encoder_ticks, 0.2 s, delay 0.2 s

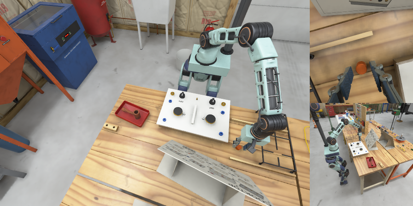R joints -30 50 -7 74 6 56 23, 572 263 898, -1 -1 -100, -2 -100 1, 42. Torso joints 371. Base. Camera 940 -48 1717, -52 -22 -82, -29 95 -6
1705,2622,1969,2895,2118,2687,2311,42,371,0,0,2048

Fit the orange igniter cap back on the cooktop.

1706,2630,1971,2901,2119,2671,2310,42,371,0,0,2048
